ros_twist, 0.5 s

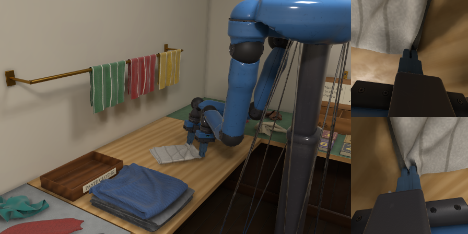R 496 -145 23, 11 14 -98, 60 78 18, 2. L 365 -48 26, 8 11 -99, -60 -79 -14, 2. Base. Camera -337 1344 769, 50 -80 -33, -84 -54 2

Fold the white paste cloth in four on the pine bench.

right_twist: {linear: {x: 0.000, y: 0.000, z: 0.000}, angular: {x: 0.00, y: 0.00, z: 0.00}}
right_gripper: {position: 0.016}
left_twist: {linear: {x: 0.000, y: 0.000, z: 0.000}, angular: {x: 0.00, y: 0.00, z: 0.00}}
left_gripper: {position: 0.000}
cmd_vel: {linear: {x: 0.000, y: 0.000}, angular: {z: 0.000}}
